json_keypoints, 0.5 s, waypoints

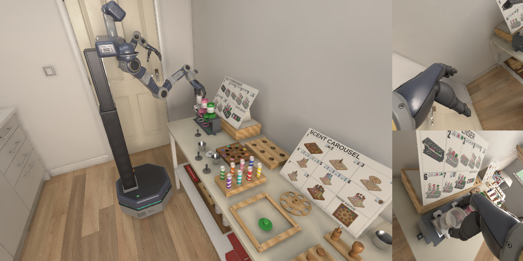R 586 -104 229, 2 0 -100, 51 -86 0, 51, tips 15 13 124, 24 79 125, 6 79 125, -10 42 56, -22 41 51. L 352 369 465, 0 0 -100, -100 0 0, 96, tips 15 12 123, 21 -106 124, 4 -106 125, -13 -107 122, -28 -104 102. Base. Camera -31 -1483 803, 33 79 -51, 91 -40 -4
{"right": {"points": [583.6, -104.1, 349.4, 567.4, -73.4, 229.2, 603.7, -133.9, 229.6], "thumb": [14.9, 13.5, 124.3], "index": [23.7, 79.1, 125.3], "middle": [5.8, 78.9, 125.0], "ring": [-10.2, 41.9, 56.2], "little": [-21.7, 41.1, 51.3]}, "left": {"points": [352.7, 369.2, 584.8, 294.5, 369.0, 464.9, 410.5, 369.0, 464.7], "thumb": [15.0, 12.0, 123.1], "index": [21.1, -105.7, 124.2], "middle": [4.0, -106.2, 125.3], "ring": [-12.6, -106.9, 121.5], "little": [-28.2, -104.4, 102.2]}, "base": [0.0, 0.0, 0.000]}

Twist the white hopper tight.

{"right": {"points": [583.7, -102.2, 349.5, 574.1, -77.1, 229.3, 595.8, -128.6, 229.8], "thumb": [16.8, 30.5, 122.2], "index": [22.7, 70.2, 124.3], "middle": [5.8, 69.9, 124.0], "ring": [-10.2, 43.4, 55.6], "little": [-20.8, 39.8, 52.1]}, "left": {"points": [352.4, 368.9, 585.0, 294.2, 368.7, 465.1, 410.2, 368.6, 464.9]}, "base": [0.1, 0.8, -0.001]}
